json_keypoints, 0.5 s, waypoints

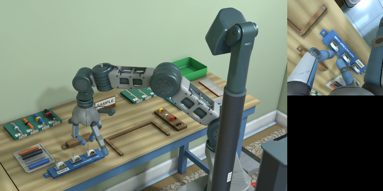R 533 301 89, 0 0 -100, -12 99 0, 13, tips 0 -15 158, 124 0 138, 0 16 158, -124 0 138. Base. Camera -676 832 1091, 72 -46 -52, -53 -85 3
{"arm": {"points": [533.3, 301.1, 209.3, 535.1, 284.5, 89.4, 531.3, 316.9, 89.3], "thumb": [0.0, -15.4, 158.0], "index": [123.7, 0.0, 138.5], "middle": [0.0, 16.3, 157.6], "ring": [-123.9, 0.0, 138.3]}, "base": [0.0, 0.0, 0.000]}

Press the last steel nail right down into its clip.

{"arm": {"points": [528.9, 305.5, 209.7, 535.7, 297.5, 89.8, 522.6, 312.6, 89.7], "thumb": [0.0, -6.4, 158.0], "index": [123.9, 0.0, 138.1], "middle": [0.0, 5.4, 157.8], "ring": [-124.0, 0.0, 138.6]}, "base": [0.0, -0.1, 0.001]}
